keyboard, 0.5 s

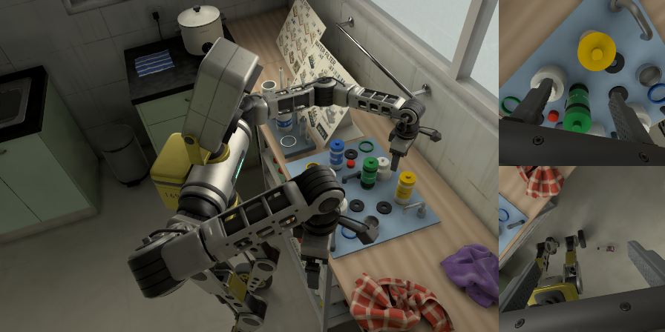R 55 679 368, 0 100 0, -26 0 -96, 110. L 386 971 861, 0 100 0, -61 0 -79, 72. Base. Camera 1158, -9 74 67, 99 12 0

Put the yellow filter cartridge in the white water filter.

L> d24 f6 s32 q1
